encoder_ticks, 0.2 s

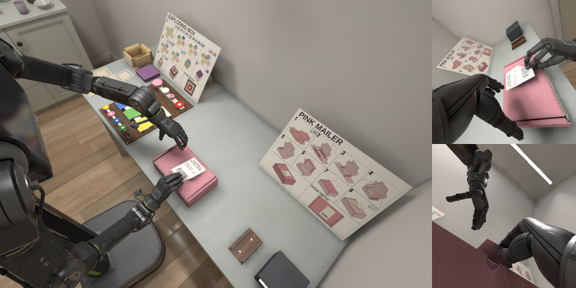R joints -17 11 -25 76 21 64 -11, 398 -121 100, 97 18 -17, 19 -6 98, 0, tips 12 33 104, 15 40 105, 4 43 104, -10 37 101, -23 40 92. L joints 34 27 -60 107 40 -63 5, 437 -8 143, -1 1 -100, -54 84 1, 81, tips 12 8 104, 18 -87 105, 4 -87 105, -11 -88 102, -23 -86 87. Torso joints 861. Base. Camera 271 -490 858, 36 44 -82, 83 -56 5
1856,2169,1764,2908,2287,2771,1919,0,12,33,104,15,40,105,4,43,104,-10,37,101,-23,40,92,2434,2352,1364,3261,2499,1326,2109,81,12,8,104,18,-87,105,4,-87,105,-11,-88,102,-23,-86,87,861,0,0,2048

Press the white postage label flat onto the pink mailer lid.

1853,2166,1762,2909,2285,2774,1916,0,16,49,98,16,31,102,4,39,102,-10,36,100,-23,40,92,2476,2254,1325,3132,2519,1333,2048,80,12,8,104,18,-87,105,4,-87,105,-11,-88,102,-24,-86,86,861,0,0,2048
